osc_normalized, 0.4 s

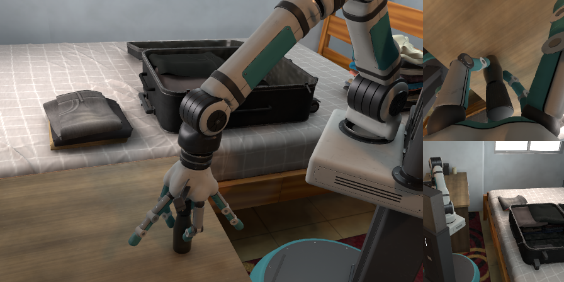R 347 497 801, 7 12 -99, 77 -64 -2, 35, tips 0 -25 147, 113 -37 129, 15 20 148, -16 22 147, -111 -36 131. Camera 73 1041 1354, 33 -80 -50, -90 -42 7

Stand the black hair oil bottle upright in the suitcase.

[0.008, -0.021, 0.100, -0.001, 0.001, -0.007, 0.78, 0.000, 0.093, -0.048, -0.046, 0.016, 0.038, -0.033, -0.048, -0.041, 0.051, -0.067, -0.037, 0.062, 0.017, 0.053]
